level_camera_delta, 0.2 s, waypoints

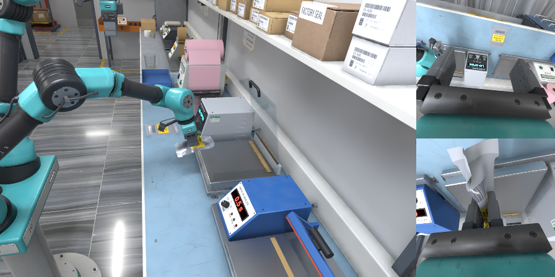R -26 582 884, 26 96 5, -22 1 97, 11. L -356 216 1080, 0 100 0, -22 0 98, 94. Camera 1605, 3 54 84, 100 -6 0

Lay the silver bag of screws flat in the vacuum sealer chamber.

R553502520504501486497
